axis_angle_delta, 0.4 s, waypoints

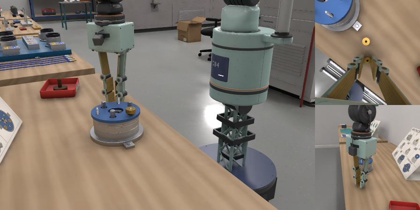R 762 247 879, 0 0 -100, 54 -84 0, 24. Camera 1084 1135 1231, -44 -82 -37, -88 48 -1

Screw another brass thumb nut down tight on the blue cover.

position: 0.0 0.1 0.3; rotation: -0.02 -0.01 1.00 2.5; gripper: 1.6
